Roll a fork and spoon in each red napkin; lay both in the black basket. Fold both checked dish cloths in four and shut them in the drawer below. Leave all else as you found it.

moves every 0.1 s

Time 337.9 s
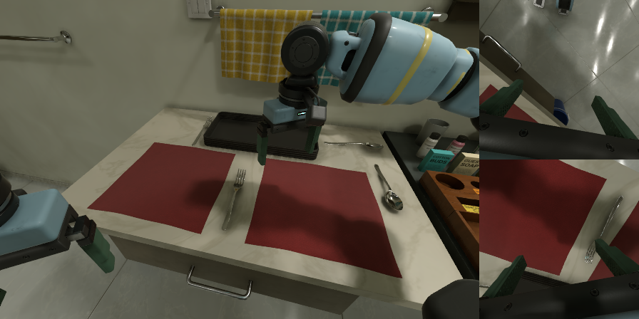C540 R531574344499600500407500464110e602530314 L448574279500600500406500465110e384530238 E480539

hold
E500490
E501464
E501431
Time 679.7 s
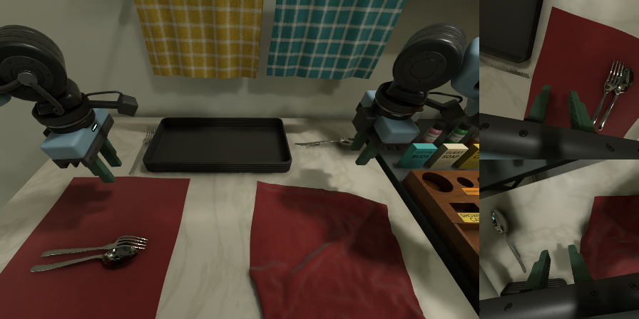C546 R571582336500599514499514401030e627531275 L442582323501600508511507401030e381532271 E500545

R502506514502500500500 L498504518501482497497
R502505514502500500500 L498504519502481498497
R502505514502500500500 L498504519502481498500
R502505515 L498504518501482497500
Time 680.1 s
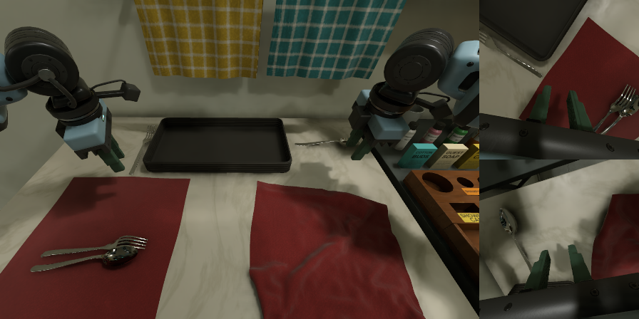C546 R572585343500599517500517401030e625532277 L441583331502599510539508408027e383533273 E500545

R502505515502500500500 L498504519502482497500
R502505514502500500500 L498504519502482498500
R502505514502500500497 L498504518501482498500
R502505515502500500497 L498504518501482497500
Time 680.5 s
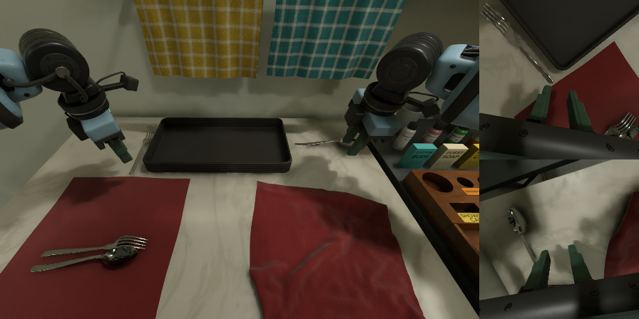C546 R573587349500598519500519402030e623534279 L440585339503599512563508423027e386534276 E500545

R502505515 L498504519502481497497e506500506
R502505515501500500500 L497504519502481498500e507498506
R502506514502500500500 L497503519502482498500
R502506514 L498504518501482497500
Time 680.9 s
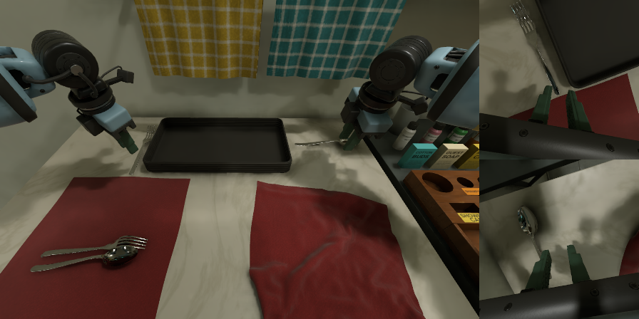C546 R574589356500598521500521402027e620535282 L438587348502599516582507444024e389534279 E500545

R502505515502500500500 L498504518501482497500
R502504515 L498504519502482498500
R502505515501500500500e493500504 L497504519502481498500
R502505514502500500500 L497504519502481497500
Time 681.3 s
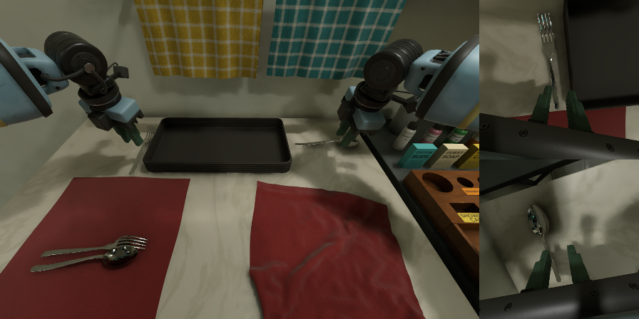C546 R575592362500597523500523403027e617537284 L437589356502598518595504469024e393536282 E500545

R502505514 L497504519501482497500
R501506515502500500500 L498505518501482498500
R502505514 L498504517502483498500
R501503508 L499502511501489499500
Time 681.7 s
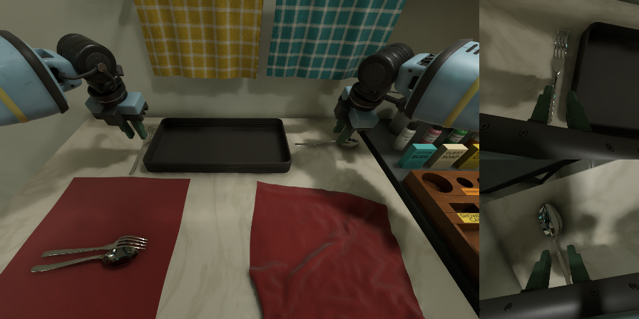C546 R575594368500597525500525403027e613538287 L436591364500598520600500496024e397537285 E500545

hold
hold
hold
hold
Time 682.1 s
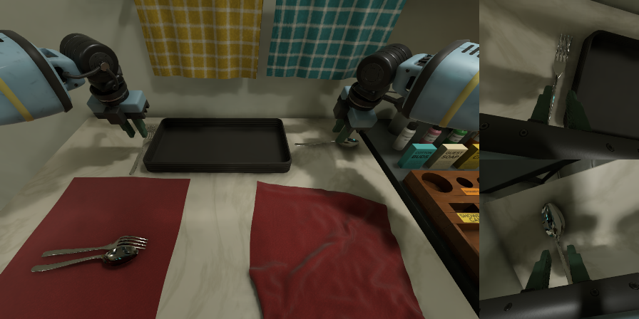C546 R575594369500597526500526403027e613538287 L436591365500598520600500500024e398537286 E500545

hold
R499505502500500500497 L498508499
R498509504 L497516498
R498512504 L496520499
